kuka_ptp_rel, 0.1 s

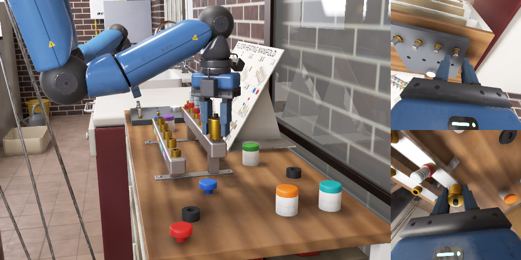R joints -5 7 108 0 -115 131, 462 -183 1016, -1 0 -100, 80 -60 0, 33. L joints 60 6 100 13 -99 -57, 334 556 979, 26 0 -97, 0 100 0, 30. Torso joints 834. Base. Camera 245 -1114 1261, 17 95 -25, 98 -19 -2

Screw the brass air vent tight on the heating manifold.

R: PTP_REL {A1 -0.02, A2 -0.02, A3 0.03, A4 0.06, A5 0.01, A6 11.18}
R: GRIP(0.2)
L: PTP_REL {A1 0.01, A2 0.04, A3 -0.07, A4 0.01, A5 0.02, A6 -0.02}
